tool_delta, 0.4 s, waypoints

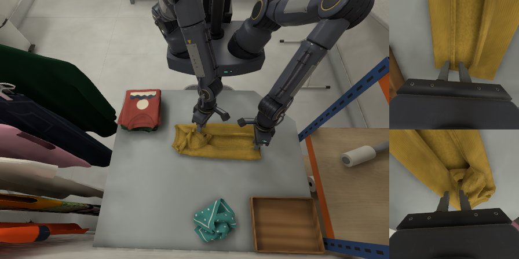R 16 775 373, -13 97 -18, -55 -22 -81, 24. L 244 790 298, -2 97 -22, 9 22 97, 22. Base. Camera 817, -2 91 42, 100 2 0

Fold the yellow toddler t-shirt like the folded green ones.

R499480497515500500503 L500518496482500500500 B500500500
